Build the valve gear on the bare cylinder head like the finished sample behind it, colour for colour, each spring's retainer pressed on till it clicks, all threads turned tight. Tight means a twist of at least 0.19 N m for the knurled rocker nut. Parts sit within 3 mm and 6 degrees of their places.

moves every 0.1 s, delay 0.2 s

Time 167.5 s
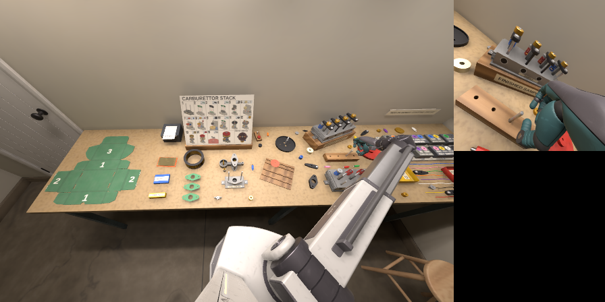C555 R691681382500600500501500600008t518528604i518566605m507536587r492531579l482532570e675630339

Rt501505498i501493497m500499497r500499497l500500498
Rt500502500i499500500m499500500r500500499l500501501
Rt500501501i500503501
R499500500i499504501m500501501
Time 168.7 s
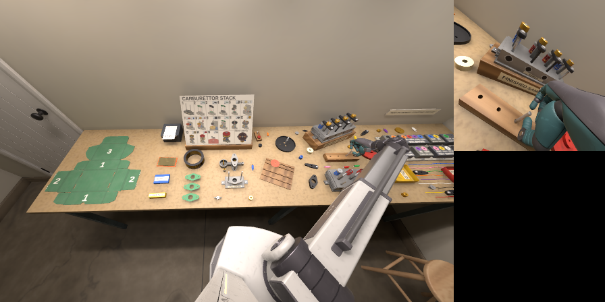C555 R689686382500600500500500600004t518531604i518565605m506537587r492531578l482532570e673634339

hold
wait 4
Rt500504500i500497500
Rt500505500i501496500
Ri501495500
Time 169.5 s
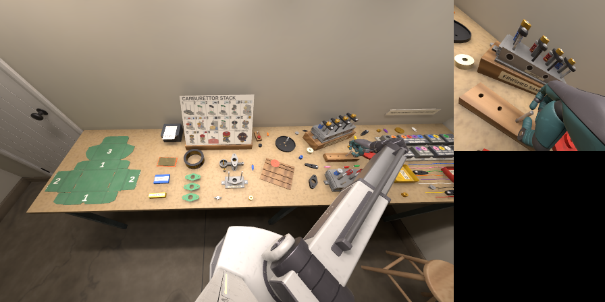C555 R689687382500600500500500600004t518531604i518564605m506537587r492531578l482532570e673635339

Ri501495499
Rt500501500i501495499
Rt500501500i501495499
Ri500498499
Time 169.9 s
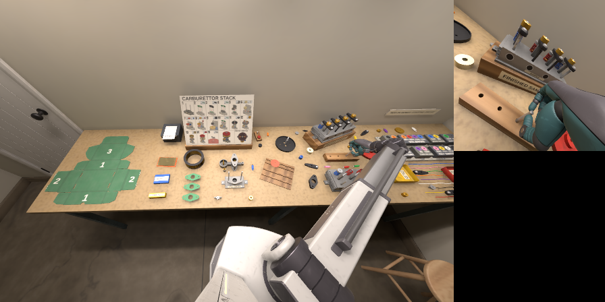C555 R689687382500600500500500600000t518536604i519558604m506537587r492531578l482532570e673635339

Rt500501498i500498498
Rt500503497i500497497m500498496r500499496l501499497
Rt501504497i501495497
Rt501505498i501494497m500498496r500499496l502499496
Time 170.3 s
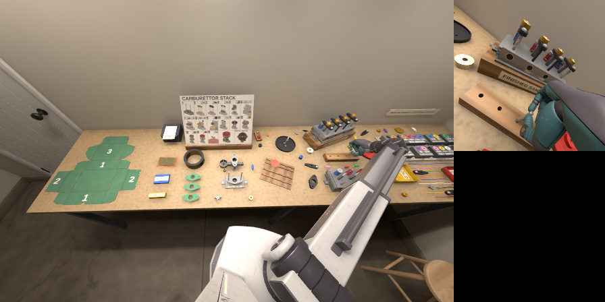C555 R689687382500600500500500600000t517536604i519556603m506536586r492531578l482532570e673635339

Rm500498496r500499496l502500496
Rt500506497m500498496r500499496l502500496
Rm500499496r500499496l501499496
Rm500499496r500499496l500499496
